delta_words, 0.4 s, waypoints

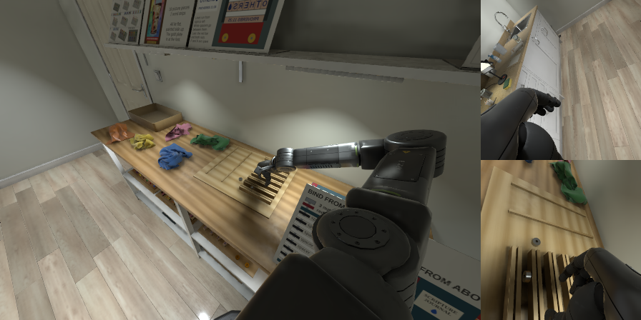R 108 544 528, 2 100 1, -41 0 91, 27, tips 15 19 124, 15 78 126, 6 43 75, -10 40 66, -22 39 60. L -473 278 -139, 0 100 0, 96 0 -29, 96, tips 15 12 123, 21 -106 124, 4 -106 125, -13 -107 122, -28 -104 102. Base. Head -43 39. Camera 622, 0 62 78, 100 0 0

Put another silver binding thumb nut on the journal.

R left 12 down 4 tipaway 1 ccw 8 tipright 1 close 5t500502500i500492500m500500499r500500501l501500500 L right 0 B500500500 E501500
